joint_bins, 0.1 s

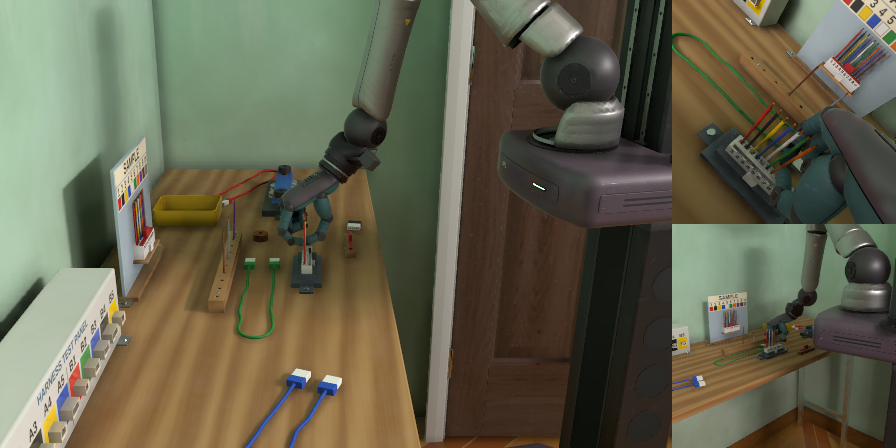R joints 38 51 1 117 118 32 -156, 460 -169 44, 5 9 -99, 99 8 6, 0, tips 17 36 105, 19 54 107, 7 45 63, -10 44 56, -22 42 51. Torso joints 717. Base. Camera 689 1033 548, -22 -91 -35, -97 23 1

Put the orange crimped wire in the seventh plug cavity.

130 118 130 130 115 124 143 40 128 125 129 128 132 128 128 127 131 128 126 130 128 128 129 128 128 128 128
